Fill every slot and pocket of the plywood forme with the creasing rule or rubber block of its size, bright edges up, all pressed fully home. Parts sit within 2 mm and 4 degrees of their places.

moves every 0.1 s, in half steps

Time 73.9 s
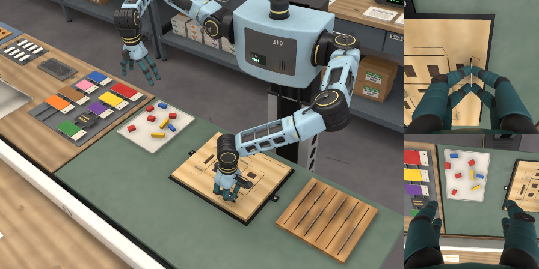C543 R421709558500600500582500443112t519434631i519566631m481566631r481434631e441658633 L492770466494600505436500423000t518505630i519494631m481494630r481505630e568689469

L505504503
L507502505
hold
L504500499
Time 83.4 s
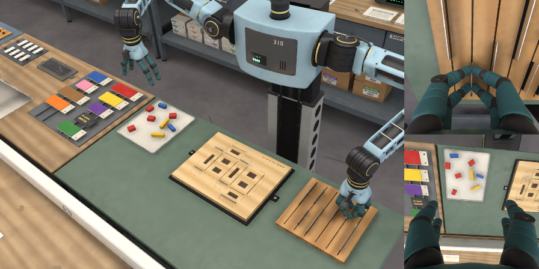C543 R422709558500600500582500443112t519434631i519566631m481566631r481434631e441658632 L587774447500600500423500564000t518506630i519494630m481494630r481505631e644691489

Lt500479487i500532477
hold
L502496500t500480488
L502482500
L500468502
L491458506500492500500
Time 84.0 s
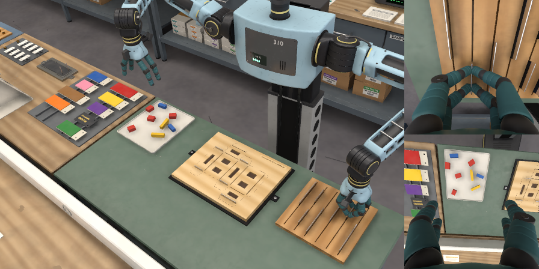C543 R421709558500600500582500443112t519434631i519566631m481566631r481434631e441658632 L587772446500600500423500564000t518506629i519494630m481494630r481505631e645691490

L475458509500480500500
L450466517502464498500
L425474522502454498500
L400486530504446499500
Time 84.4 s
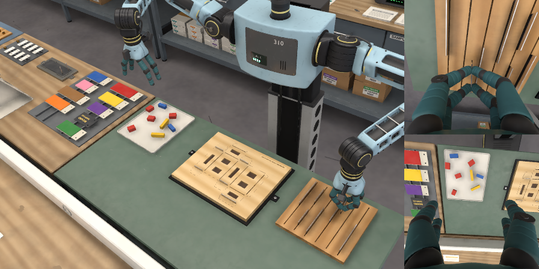C543 R422708558500600500582500443112t519434631i519566631m481566631r481434631e441658632 L580766449501600500413500549000t518506629i519494630m481494630r481505631e642689487

L384494535504444499500
L375498539504444499500
L373498539502444500500e405478434
L371498541502442502500
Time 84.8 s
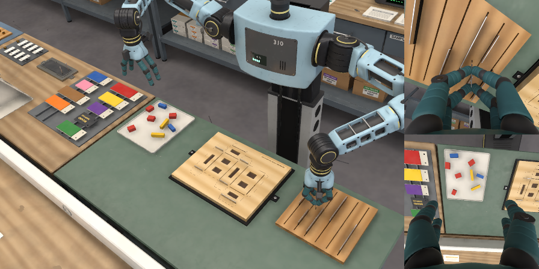C543 R421709558500600500582500443112t519434631i519566631m481566631r481434631e441658632 L559765455501600503401501517000t518506629i519494630m481494630r481505631e628687475

L373498541502442502500
L371498539503444504500
L373498539503444504500
L373498539503444504500
